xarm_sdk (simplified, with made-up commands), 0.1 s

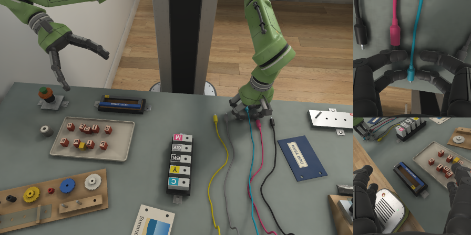R 362 -333 151, 54 62 -57, 65 -74 -18, 126, tips 18 -74 147, 18 74 147, -18 74 147, -18 -74 147. L 451 161 0, -1 0 -100, 3 -100 0, 18, tips 18 19 131, 18 -15 131, -18 -15 131, -18 15 131. Base. Camera 859 -98 625, -55 3 -84, 7 100 -1
right.set_servo_cartesian([362.0, -332.8, 151.3, -162.3, -53.4, 26.9])
right.set_gripper_position(850)
right.move_thumb(18.4, -73.8, 146.7)
right.move_index(18.4, 73.6, 146.7)
right.move_middle(-18.4, 73.6, 146.7)
right.move_ring(-18.4, -73.6, 146.7)
left.set_servo_cartesian([451.0, 160.8, 0.2, -179.8, 0.3, 1.8])
left.set_gripper_position(119)
left.move_thumb(18.4, 18.7, 130.7)
left.move_index(18.4, -15.0, 130.6)
left.move_middle(-18.4, -15.0, 130.6)
left.move_ring(-18.4, 15.0, 130.6)
base.move(0.0, 0.0, 0.0)

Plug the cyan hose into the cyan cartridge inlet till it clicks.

right.set_servo_cartesian([362.1, -332.7, 151.3, -162.4, -53.4, 27.0])
left.set_servo_cartesian([451.2, 158.3, -1.4, -179.8, 0.3, 2.2])
left.set_gripper_position(67)
left.move_thumb(18.4, 14.7, 130.7)
left.move_index(18.4, -10.0, 130.6)
left.move_middle(-18.4, -10.0, 130.6)
left.move_ring(-18.4, 10.0, 130.6)
